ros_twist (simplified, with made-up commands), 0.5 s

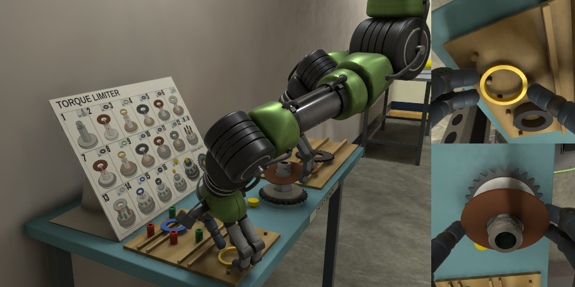R 295 172 74, 0 0 -100, -100 6 0, 79, tips 0 -48 145, 12 47 146, -12 50 146. L 281 463 15, -9 -17 -98, 88 -47 0, 44, tips 0 32 130, 12 -30 130, -12 -30 131. Base. Camera 14 1018 392, 46 -85 -28, -88 -47 0

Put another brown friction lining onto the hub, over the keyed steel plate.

right_twist: {linear: {x: -0.001, y: 0.000, z: -0.049}, angular: {x: 0.00, y: 0.00, z: 0.00}}
right_gripper: {position: 0.073}
right_thumb: {thumb_x: 0.000, thumb_y: -0.017, thumb_z: 0.000}
right_index: {index_x: 0.000, index_y: 0.010, index_z: 0.000}
right_middle: {middle_x: 0.000, middle_y: 0.007, middle_z: 0.000}
left_twist: {linear: {x: 0.000, y: 0.000, z: -0.001}, angular: {x: 0.00, y: 0.00, z: 0.00}}
left_gripper: {position: 0.044}
left_thumb: {thumb_x: 0.000, thumb_y: 0.000, thumb_z: 0.000}
left_index: {index_x: 0.000, index_y: 0.000, index_z: 0.000}
left_middle: {middle_x: 0.000, middle_y: 0.000, middle_z: 0.000}
cmd_vel: {linear: {x: 0.000, y: 0.000}, angular: {z: 0.000}}
